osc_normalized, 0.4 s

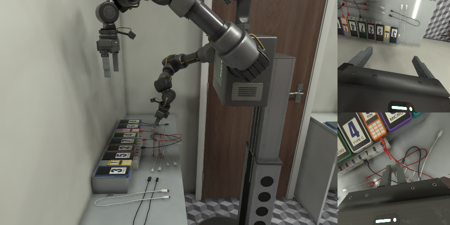R 457 -258 927, 40 -8 -91, -19 -98 0, 15. L 571 183 1339, 0 0 -100, 0 100 0, 110. Base. Camera 299 1087 1502, 5 -94 -34, -100 -6 0

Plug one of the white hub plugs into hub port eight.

[0.116, 0.229, -0.406, -0.002, -0.093, 0.303, 1.00, 0.000, 0.000, 0.000, 0.000, 0.000, 0.000, -1.00, 0.000, 0.000, 0.000]
